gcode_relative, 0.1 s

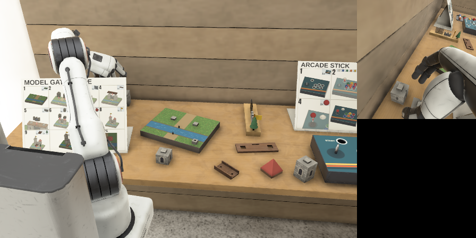R 760 258 163, 43 6 -90, 15 -99 1, 72, tips 21 20 177, 34 113 178, 9 113 178, -14 57 94, -30 55 85. Base. Camera -521 -352 794, 83 18 -53, 21 -98 -1

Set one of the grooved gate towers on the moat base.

G91 G1 X0.0 Y0.0 Z0.0 A0.0 B0.0 C0.0 S71.4
M100 (base) 0.2 -0.7 0.0
